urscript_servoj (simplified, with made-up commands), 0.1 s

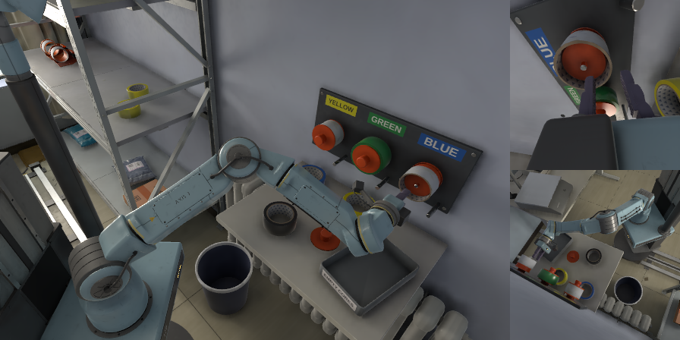R joints -35 61 -60 81 123 92 -49, 798 177 184, 72 69 0, 0 0 -100, 34. Torso joints 434. Base. Camera 419 -417 746, -1 77 -63, 100 2 1
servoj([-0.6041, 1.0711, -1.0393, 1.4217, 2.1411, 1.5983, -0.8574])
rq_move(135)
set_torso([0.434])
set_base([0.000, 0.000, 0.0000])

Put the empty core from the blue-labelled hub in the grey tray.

servoj([-0.5792, 1.0992, -1.0230, 1.3989, 2.1540, 1.6048, -0.8716])
rq_move(195)
